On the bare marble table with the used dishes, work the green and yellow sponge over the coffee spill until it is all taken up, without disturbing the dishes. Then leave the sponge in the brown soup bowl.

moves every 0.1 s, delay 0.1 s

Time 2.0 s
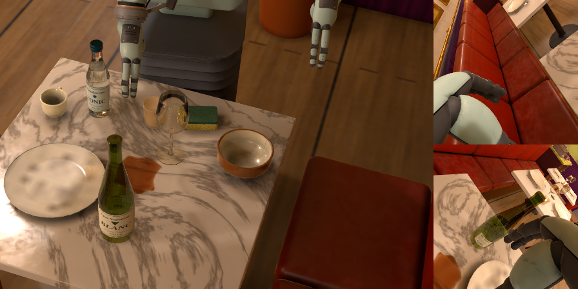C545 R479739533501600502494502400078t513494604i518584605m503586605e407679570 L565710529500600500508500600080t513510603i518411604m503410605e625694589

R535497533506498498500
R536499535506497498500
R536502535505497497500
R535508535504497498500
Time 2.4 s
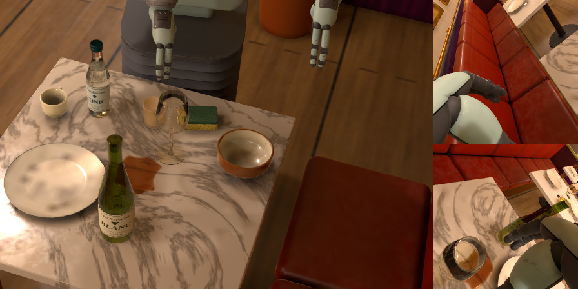C545 R493739546502600509497509400076t513495604i518584605m503584605e419676565 L565710529500600500508500600080t513510603i518411604m503410605e625694589

R534515534503497499500
R530525530501496500500
R524535524499496502500
R516542518497496503500
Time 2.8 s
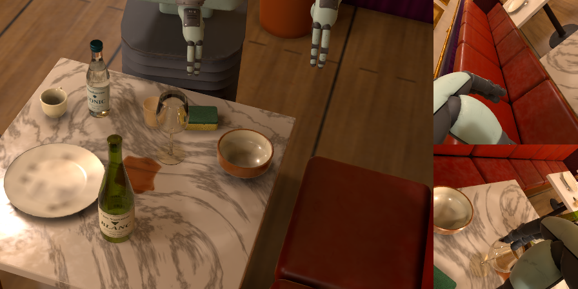C545 R508746561503599513502513401077t513495604i518584605m503584605e437678560 L565710529500600500508500600080t513510603i518411604m503410605e625694589

R509546512496496503500
R505547508496497502500
R502547505496498502500
R500542503497498502500e520530494
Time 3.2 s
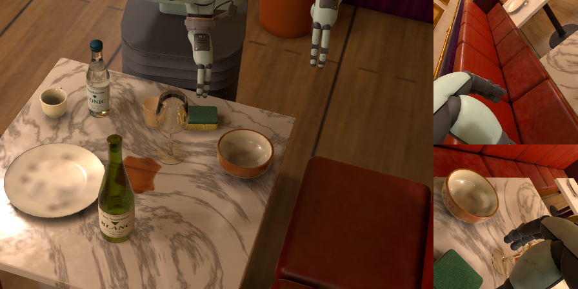C545 R514769567497600507507507401077t513495604i518584605m503584605e454687557 L565710529500600500508500600080t513510603i518411604m503410605e625694589

R499535502498499501500
R499525501499499500500
R499516501
R499508501
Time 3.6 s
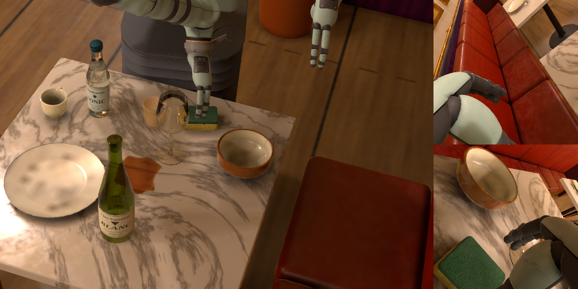C545 R514784567495600504509505401077t513495604i518584605m503584605e461697555 L565710528500600500508500600080t513510603i518411604m503410605e625694589

hold
hold
hold
hold
